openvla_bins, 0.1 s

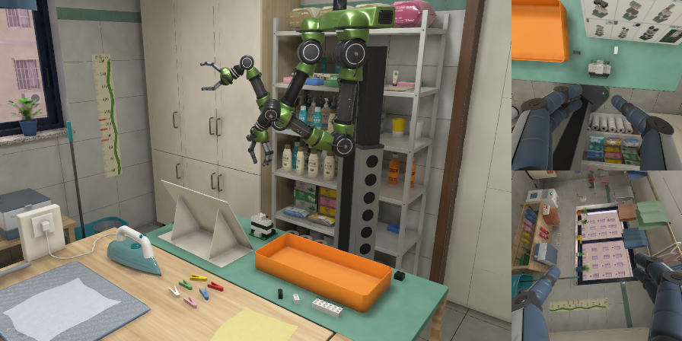R -268 -485 2140, -100 0 0, 0 -96 -29, 106, tips 0 -63 146, 12 61 147, -12 61 147. L 20 -41 1807, 3 97 24, -74 -14 65, 42, tips 0 30 145, 12 -29 147, -12 -29 147. Base. Camera 840, 0 -96 -29

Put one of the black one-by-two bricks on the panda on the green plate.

128 128 128 128 128 128 215 128 128 128 128 128 128 128 128 128 131 145 125 129 152 134 111 128 128 128 128 128 128 128 128 128 128 128 128
